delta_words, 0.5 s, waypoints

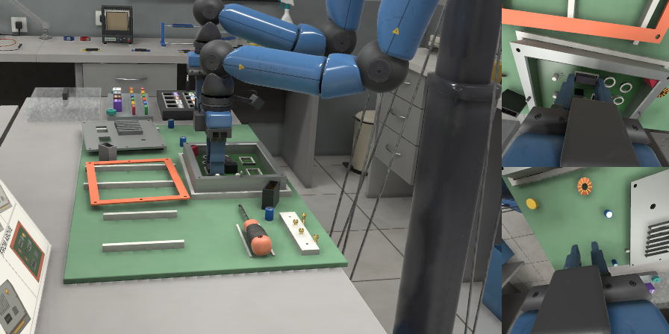R -91 374 1494, 0 100 0, -98 0 -20, 24. L -54 441 1232, 0 100 0, -21 0 98, 41. Base. Camera 1342, 2 34 94, 100 -5 0

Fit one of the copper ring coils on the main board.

R right 1 down 17 near 48 open 36 L right 1 up 51 near 4 tipaway 0 B500500500
